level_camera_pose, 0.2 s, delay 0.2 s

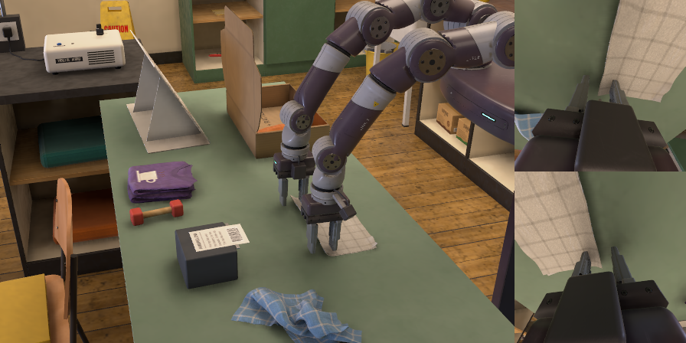R 82 795 1366, -2 100 -1, -97 -3 -25, 40. L 138 795 1160, -3 100 -1, 97 3 24, 40. Base. Camera 815, 0 47 89, 100 1 0
R520699591498600499403497475040 L534699540497600499597503524040 B500500500

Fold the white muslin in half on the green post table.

R519693591496600499404496474040 L533693539496600498597504524040
